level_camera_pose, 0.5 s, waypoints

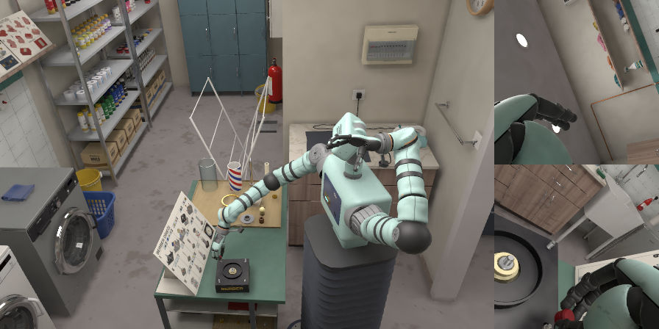R -205 1379 1244, 0 100 0, -58 0 -82, 8, tips 14 28 104, 21 49 105, 6 49 105. L 238 629 921, -71 21 -67, 68 44 -58, 81, tips 13 10 103, 18 -89 104, 3 -90 105. Base. Camera 2340, -3 57 82, 100 6 0
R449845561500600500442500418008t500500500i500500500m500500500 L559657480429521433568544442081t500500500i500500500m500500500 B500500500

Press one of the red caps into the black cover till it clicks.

R449845562500600500442500418000t501512496i499495498m499492496
